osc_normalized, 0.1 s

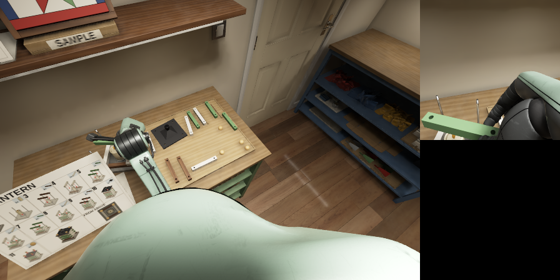R 571 179 226, 21 51 -84, 93 -38 0, 4, tips 19 40 148, 21 71 150, 8 55 76, -14 52 67. Base. Camera 97 -23 806, 52 -18 -83, -33 -95 0

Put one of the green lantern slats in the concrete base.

[0.009, 0.077, -0.037, -0.004, 0.002, 0.064, 1.00, 0.000, 0.000, 0.000, 0.000, 0.000, 0.000, 0.000, 0.000, 0.000, 0.000, 0.000, 0.000, 0.000, 0.000, 0.000]
